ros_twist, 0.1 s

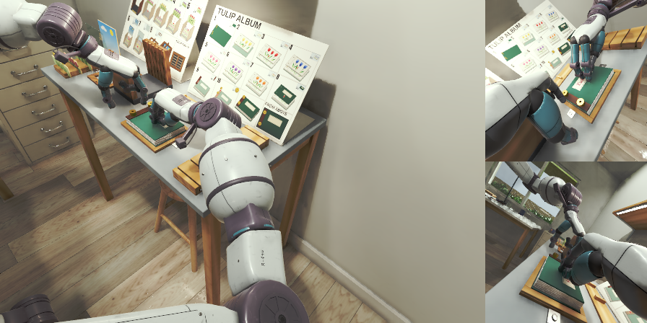R 652 240 45, -8 58 -81, -11 81 58, 0, tips 22 62 150, 35 69 156, 9 67 156. L 610 370 57, 1 0 -100, -93 38 -1, 47, tips 22 -11 153, 22 -102 155, 9 -54 92. Base. Camera 369 -446 578, 48 54 -69, 78 -62 6

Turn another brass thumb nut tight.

right_twist: {linear: {x: 0.002, y: 0.002, z: -0.004}, angular: {x: 0.00, y: 0.00, z: 0.00}}
right_gripper: {position: 0.000}
right_thumb: {thumb_x: 0.000, thumb_y: 0.000, thumb_z: 0.000}
right_index: {index_x: 0.000, index_y: 0.000, index_z: 0.000}
right_middle: {middle_x: 0.000, middle_y: 0.000, middle_z: 0.000}
left_twist: {linear: {x: 0.074, y: -0.045, z: -0.001}, angular: {x: 0.00, y: 0.00, z: 0.00}}
left_gripper: {position: 0.048}
left_thumb: {thumb_x: 0.000, thumb_y: 0.000, thumb_z: 0.000}
left_index: {index_x: 0.000, index_y: 0.000, index_z: 0.000}
left_middle: {middle_x: 0.000, middle_y: 0.000, middle_z: 0.000}
cmd_vel: {linear: {x: 0.000, y: 0.000}, angular: {z: 0.00}}
